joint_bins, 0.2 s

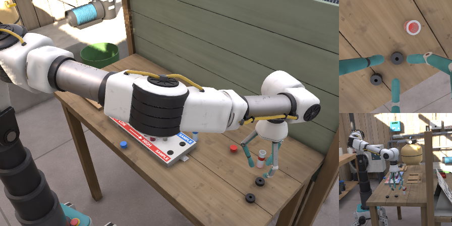R joints 101 96 -120 59 -81 74 -132, 304 -775 77, -1 1 -100, 7 -100 -1, 44, tips 0 -28 199, 24 14 199, -24 14 199. Torso joints 450. Base. Camera -362 -825 814, 68 37 -64, 45 -89 -4

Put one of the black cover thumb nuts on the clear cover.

119 122 117 120 145 114 121 64 128 128 128 128 128 128 128 128 128 128 128 128 128
